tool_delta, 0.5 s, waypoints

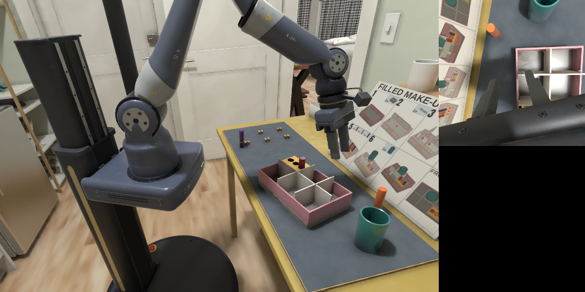R 297 335 551, 19 95 -23, -76 0 -65, 42. Base. Camera 1278, -3 48 88, 100 7 0

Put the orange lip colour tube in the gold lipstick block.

R594479563511502467500 B500500500
